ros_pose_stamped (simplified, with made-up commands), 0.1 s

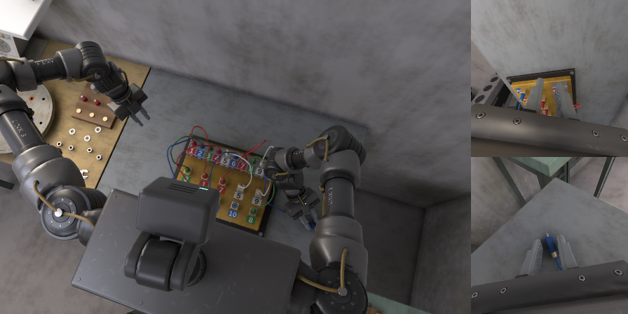R 283 -263 21, -44 -59 -68, -80 60 0, 26. L 414 380 197, -13 -28 -95, 91 -42 0, 21. Base. Camera 83 -101 1238, 27 13 -95, 31 -95 -4
right_pose: {position: {x: 0.2831, y: -0.2630, z: 0.0210}, orientation: {x: 0.407, y: -0.821, z: 0.180, w: 0.356}}
right_gripper: {position: 0.0260}
left_pose: {position: {x: 0.4139, y: 0.3797, z: 0.1971}, orientation: {x: 0.833, y: 0.530, z: -0.131, w: 0.085}}
left_gripper: {position: 0.0211}
base: {forward: 0.0000, left: 0.0000, turn_left: 0.000}

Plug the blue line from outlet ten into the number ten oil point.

right_pose: {position: {x: 0.2829, y: -0.2629, z: 0.0140}, orientation: {x: 0.408, y: -0.822, z: 0.179, w: 0.355}}
left_pose: {position: {x: 0.4140, y: 0.3801, z: 0.1969}, orientation: {x: 0.833, y: 0.530, z: -0.131, w: 0.085}}
